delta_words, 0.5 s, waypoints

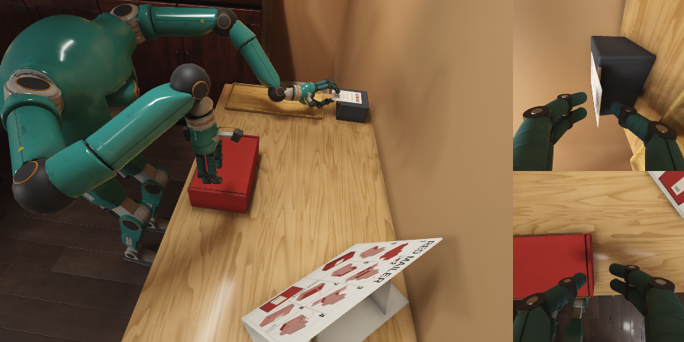R -84 525 483, 13 99 -2, -14 0 -99, 30, tips 0 -25 144, 12 22 146, -12 23 145. L 320 644 1014, 97 15 21, -16 99 2, 30, tips 0 24 146, 12 -23 147, -12 -23 147. Base. Camera 1499, 2 73 68, 100 -3 0

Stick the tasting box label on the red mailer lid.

R left 1 open 6t500497501i500504501m500504501 L right 0 close 10t500495500i500506500m500505500
